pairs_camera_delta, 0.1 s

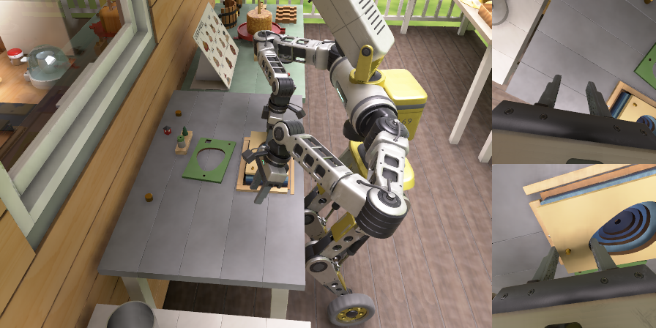R 83 -103 1432, -18 71 68, -10 67 -73, 56. L 29 78 1084, -36 74 57, -20 -66 73, 45. Base. Camera 956, -2 -74 -67

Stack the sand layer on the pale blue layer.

R: position x=+0 y=+7 z=+6 rotation rx=-0.2 ry=-0.1 rz=+0.0 grip=-10 | L: position x=+0 y=+0 z=+0 | base forward=+0 left=+0 turn_left=+0.0
